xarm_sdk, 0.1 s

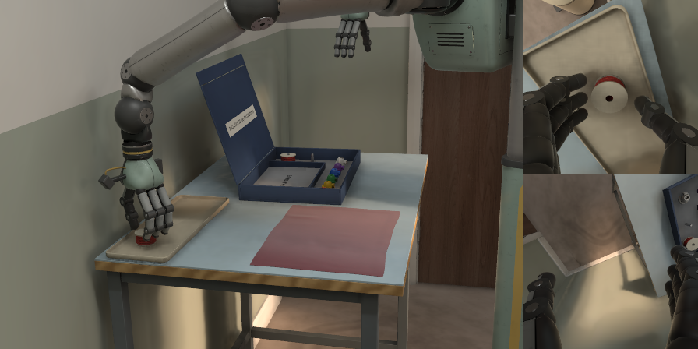R 514 -317 299, 0 0 -100, 0 100 0, 126, tips 0 -75 145, 23 74 147, 0 74 147, -23 74 147. L 501 615 40, -1 0 -100, 99 -15 -1, 54, tips 0 37 145, 23 -35 147, 0 -34 147, -23 -35 147. Base. Camera -499 1568 535, 57 -78 -28, -81 -58 -4
right.set_servo_cartesian([514.3, -316.9, 298.6, -180.0, -0.1, -180.0])
right.set_gripper_position(850)
right.move_thumb(0.0, -75.3, 145.1)
right.move_index(23.0, 73.7, 146.7)
right.move_middle(0.0, 73.7, 146.7)
right.move_ring(-23.0, 73.7, 146.7)
left.set_servo_cartesian([500.5, 615.0, 40.0, -179.6, 0.1, 81.2])
left.set_gripper_position(361)
left.move_thumb(0.0, 36.8, 145.2)
left.move_index(23.0, -34.9, 146.7)
left.move_middle(0.0, -34.4, 146.8)
left.move_ring(-23.0, -34.7, 146.9)
base.move(0.0, 0.0, 0.0)

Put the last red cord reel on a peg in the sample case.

right.set_servo_cartesian([514.3, -316.9, 298.6, -180.1, -0.1, -180.0])
right.move_index(23.0, 73.6, 146.8)
right.move_middle(0.0, 73.6, 146.8)
right.move_ring(-23.0, 73.6, 146.8)
left.set_servo_cartesian([499.7, 614.9, 33.5, -179.6, 0.0, 81.3])
left.set_gripper_position(227)
left.move_thumb(0.0, 24.8, 145.2)
left.move_index(23.0, -22.9, 146.7)
left.move_middle(0.0, -23.4, 146.8)
left.move_ring(-23.0, -22.7, 146.9)
